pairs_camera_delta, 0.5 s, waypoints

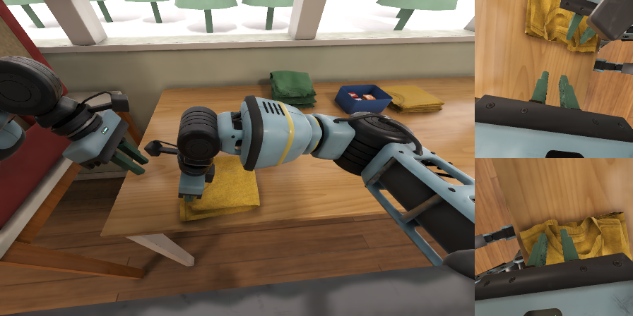R -126 89 420, -30 63 71, -8 -76 64, 25. L -235 17 381, 34 58 74, 8 76 -64, 20. Base. Head -5 50. Camera 415, 0 -64 -77

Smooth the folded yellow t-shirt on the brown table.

R: position x=-1 y=+5 z=+1 rotation rx=+0.0 ry=+0.3 rz=+0.4 grip=-10 | L: position x=+0 y=+0 z=+0 | base forward=+0 left=+0 turn_left=+0.0
